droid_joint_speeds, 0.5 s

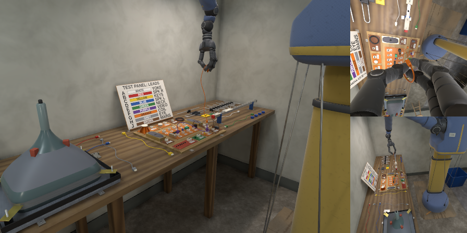R joints -28 119 -111 111 55 23 -13, -88 -798 1123, 15 20 -97, -23 96 16, 0, tips 0 -10 175, 15 13 179, -15 3 175. Torso joints 921. Base. Camera 960 195 1232, -59 -75 -29, -78 62 0

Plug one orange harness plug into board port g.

[0.07, 0.11, -0.17, -0.27, 0.30, 0.33, -0.37, 1.00, 0.000, 0.000, 0.000, 0.000, 0.000, 0.000, 0.000, 0.000, 0.000, 0.000, 0.000, 0.000, 0.000]
